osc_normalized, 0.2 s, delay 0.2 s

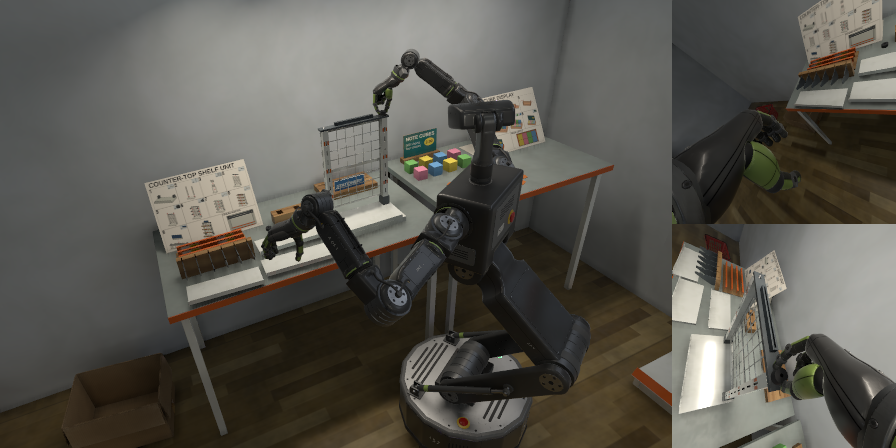R 551 -300 1194, 0 0 -100, 90 43 0, 0, tips 2 38 124, 28 60 125, 6 45 71, -10 42 62, -22 41 55. L 378 504 1050, 9 2 -100, -96 -27 -9, 56, tips 15 -11 124, 21 -82 125, 4 -83 125, -13 -82 122, -27 -85 109. Base. Camera -404 1220 1798, 54 -65 -53, -80 -60 -7

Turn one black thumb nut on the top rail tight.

[0.000, 0.000, 0.000, 0.000, 0.000, 0.000, 1.00, 0.019, 0.004, -0.009, -0.020, 0.009, -0.001, 0.000, 0.000, 0.000, 0.000, 0.000, 0.000, 0.000, 0.000, 0.000, 0.000, 0.000, 0.000, 0.000, 0.000, 0.000, -0.18, 0.000, 0.000, 0.000, 0.000, 0.000, 0.000, 0.000, 0.000, 0.000, 0.000, 0.000, 0.000, 0.000, 0.000, 0.000, 0.000, 0.000, 0.000]
